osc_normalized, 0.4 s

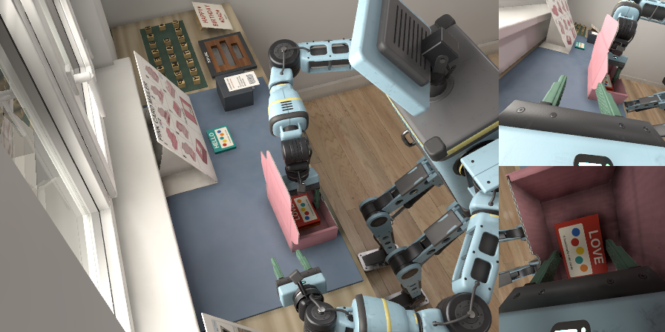R 457 -7 38, -1 34 -94, 100 1 -1, 86. L 586 210 179, 1 -96 -29, -100 -1 1, 56. Base. Camera 812 767 1326, -15 -60 -79, -95 30 -4

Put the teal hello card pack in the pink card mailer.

[0.003, 0.004, 0.164, 0.000, 0.000, 0.000, -0.56, 0.000, 0.000, 0.000, 0.000, 0.000, 0.000, -0.01, 0.000, 0.000, 0.000]
